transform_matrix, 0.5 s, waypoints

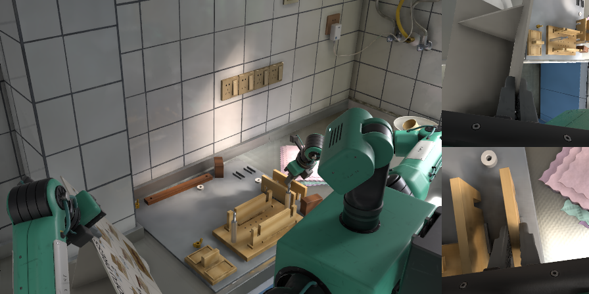R 532 -540 67, 46 -7 -89, -17 -99 -1, 11. L 441 364 430, 24 -57 -78, -31 -81 50, 3. Base. Camera -224 778 1048, 55 -67 -49, -77 -64 1
right matrix: 0.873 -0.169 0.458 0.532 -0.152 -0.986 -0.074 -0.540 0.464 -0.005 -0.886 0.067; gripper: 0.011
left matrix: 0.920 -0.314 0.237 0.441 -0.128 -0.809 -0.573 0.364 0.371 0.497 -0.785 0.430; gripper: 0.003
base: 0.000 0.000 0.000

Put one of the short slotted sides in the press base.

right matrix: 0.872 -0.169 0.459 0.529 -0.152 -0.986 -0.074 -0.537 0.465 -0.005 -0.885 0.104; gripper: 0.000
left matrix: 0.920 -0.313 0.236 0.441 -0.127 -0.807 -0.577 0.364 0.371 0.501 -0.782 0.431; gripper: 0.000
